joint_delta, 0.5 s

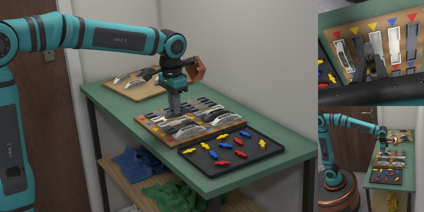R joints -6 -2 111 0 71 3, 621 64 75, 0 1 -100, -6 100 1, 20. Camera -30 -1305 761, 36 84 -40, 90 -43 -9

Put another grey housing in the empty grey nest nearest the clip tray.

R530495519496490481480
